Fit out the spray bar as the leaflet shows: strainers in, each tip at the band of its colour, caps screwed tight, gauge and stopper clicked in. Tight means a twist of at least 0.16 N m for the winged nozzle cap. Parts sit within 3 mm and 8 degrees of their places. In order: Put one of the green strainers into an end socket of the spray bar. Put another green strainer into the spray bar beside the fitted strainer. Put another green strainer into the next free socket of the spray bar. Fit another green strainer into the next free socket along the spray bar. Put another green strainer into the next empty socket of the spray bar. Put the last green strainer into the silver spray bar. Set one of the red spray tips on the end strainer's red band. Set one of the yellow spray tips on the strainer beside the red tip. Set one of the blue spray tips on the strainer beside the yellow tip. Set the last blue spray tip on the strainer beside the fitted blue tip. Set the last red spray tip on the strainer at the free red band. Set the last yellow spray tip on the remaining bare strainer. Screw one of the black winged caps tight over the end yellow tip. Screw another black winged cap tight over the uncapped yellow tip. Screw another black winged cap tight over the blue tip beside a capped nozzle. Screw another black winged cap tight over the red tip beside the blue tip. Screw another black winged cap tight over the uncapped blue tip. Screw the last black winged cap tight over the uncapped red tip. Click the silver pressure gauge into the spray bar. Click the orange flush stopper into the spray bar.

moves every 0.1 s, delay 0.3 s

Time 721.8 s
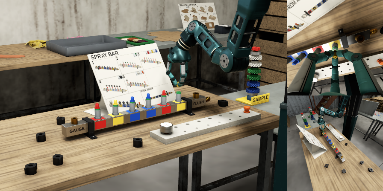C516 R539621727500600500597500476009t500488652i511507652m489506652e584583666

R500508500
R500506500t500504498i496497498m505497497
R500504500t500501499i499499499m502499499
R500502500t500499500i501500500m499500500
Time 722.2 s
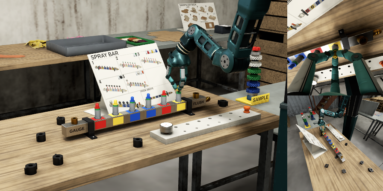C516 R538625727500600500597500476009t500488652i511507652m489506652e585583666

Rt500499500i501501500m499501500
Rt500498500i502501500m498501500
Rt500497500i502501500m498501500
Rt500495500i504503500m496503500
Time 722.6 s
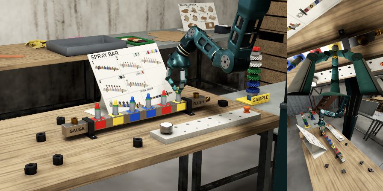C516 R538627727500600500597500476011t500486652i512507652m488507652e585583665

Rt500495500
hold
Rt500498500i502501500m497502500
R500495500t500493500i506504500m493504500
